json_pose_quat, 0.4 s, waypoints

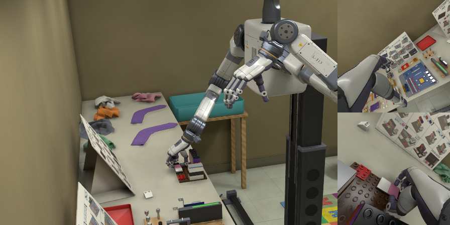R 429 -197 11, 0 0 -100, 100 0 0, 16, tips 17 25 107, 17 67 108, 6 45 63, -10 43 57, -22 42 51. L 310 451 537, 0 0 -100, -100 0 0, 96, tips 15 12 123, 21 -106 124, 4 -106 125, -13 -107 122, -28 -104 102. Base. Camera 715 1605 948, -14 -93 -34, -98 17 -7
{"right": {"position": [0.429, -0.197, 0.011], "rotation": [0.001, -0.709, -0.706, -0.001], "gripper": 0.016, "thumb": [0.017, 0.025, 0.107], "index": [0.017, 0.067, 0.108], "middle": [0.006, 0.045, 0.063], "ring": [-0.010, 0.043, 0.057], "little": [-0.022, 0.042, 0.051]}, "left": {"position": [0.310, 0.451, 0.537], "rotation": [0.000, -0.707, 0.707, 0.000], "gripper": 0.096, "thumb": [0.015, 0.012, 0.123], "index": [0.021, -0.106, 0.124], "middle": [0.004, -0.106, 0.125], "ring": [-0.013, -0.107, 0.122], "little": [-0.028, -0.104, 0.102]}, "base": [0.000, 0.000, 0.000]}

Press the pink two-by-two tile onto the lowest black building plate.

{"right": {"position": [0.427, -0.199, 0.003], "rotation": [0.002, -0.709, -0.705, 0.001], "gripper": 0.001, "thumb": [0.017, 0.034, 0.103], "index": [0.019, 0.056, 0.103], "ring": [-0.010, 0.043, 0.056]}, "left": {"position": [0.311, 0.451, 0.537]}}
